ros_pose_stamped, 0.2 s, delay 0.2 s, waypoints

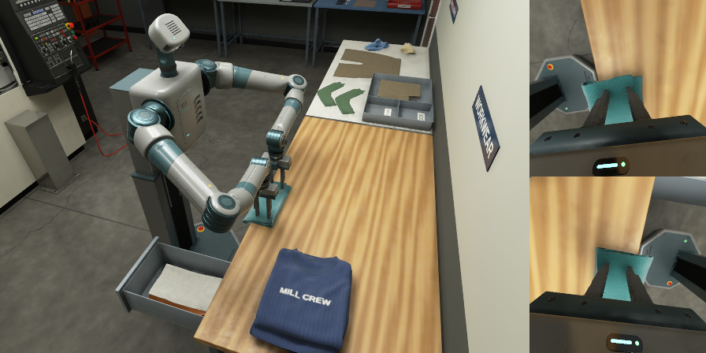R 457 -91 851, 3 0 -100, -100 0 -3, 41. L 456 112 851, 3 0 -100, 100 0 3, 41. Base. Camera 832 -1100 1941, -26 73 -63, 95 32 -2
right_pose: {position: {x: 0.4568, y: -0.0914, z: 0.8511}, orientation: {x: -0.706, y: 0.708, z: -0.010, w: 0.007}}
right_gripper: {position: 0.0405}
left_pose: {position: {x: 0.4559, y: 0.1118, z: 0.8509}, orientation: {x: 0.706, y: 0.708, z: 0.010, w: 0.010}}
left_gripper: {position: 0.0408}
base: {forward: 0.0000, left: 0.0000, turn_left: 0.000}

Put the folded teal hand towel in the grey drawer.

right_pose: {position: {x: 0.4583, y: -0.0955, z: 0.8809}, orientation: {x: -0.703, y: 0.705, z: -0.067, w: 0.062}}
right_gripper: {position: 0.0526}
left_pose: {position: {x: 0.4572, y: 0.1163, z: 0.8796}, orientation: {x: 0.703, y: 0.705, z: 0.065, w: 0.066}}
left_gripper: {position: 0.0523}
base: {forward: -0.0002, left: 0.0000, turn_left: 0.000}
